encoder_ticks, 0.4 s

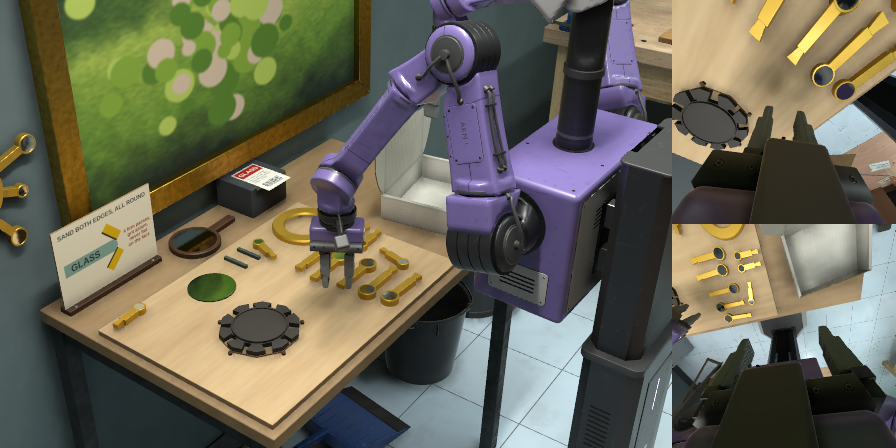R joints 156 31 65 109 0 -109 99, 351 -80 333, 0 0 -100, 0 -100 0, 94. L joints 166 -12 -1 134 31 -40 -63, 370 239 84, -1 1 -100, -84 -54 0, 32. Torso joints 652. Base. Camera -486 1319 1035, 53 -67 -52, -78 -62 -1
3818,2406,2789,3286,2046,810,3177,94,3936,1909,2031,3573,2405,1596,1328,32,652,0,0,2048

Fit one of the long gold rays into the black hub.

3817,2404,2789,3284,2047,809,3177,94,3913,1937,2284,3541,2223,1644,1372,32,652,0,0,2048
